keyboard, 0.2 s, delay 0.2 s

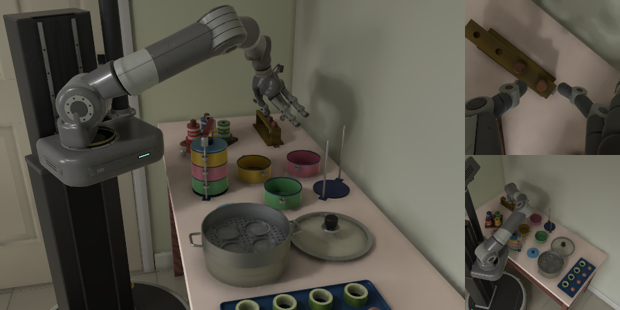R 151 586 1609, 25 93 28, 73 0 -68, 49, tips 0 -37 176, 30 120 161, 0 35 178, -30 124 157. Base. Camera 707, 0 43 91, 100 1 0

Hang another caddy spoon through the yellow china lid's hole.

> f4 x15 thumb 0 9 0 index 0 -1 1 middle 0 -9 0
